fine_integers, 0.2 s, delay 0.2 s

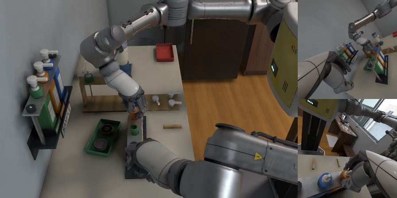R 622 101 971, -4 1 -100, -76 65 4, 25, tips 15 31 134, 26 72 135, 7 72 135, -11 47 60. L 588 394 1063, 30 -30 -91, -64 64 -42, 30, tips 15 -28 134, 26 -73 135, 7 -74 135, -11 -43 71. Base. Camera 575 807 1638, 0 -75 -66, -100 2 -2
62240,10094,97106,13013,-28264,-429,2475,1535,3072,13357,2594,7160,13479,710,7175,13464,-1100,4695,6014,58752,39373,106336,-11131,26938,-5996,2967,1475,-2753,13441,2567,-7324,13509,663,-7356,13525,-1083,-4322,7114,0,0,0

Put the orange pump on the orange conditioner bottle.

62088,9963,97105,3469,-31079,-526,930,1638,5996,12316,2391,5726,13084,632,5829,12973,-1099,4703,6016,58742,39275,106376,-11130,26937,-5988,3010,1428,-2679,13439,2570,-7328,13508,666,-7372,13531,-1085,-4321,7124,11,3,-3
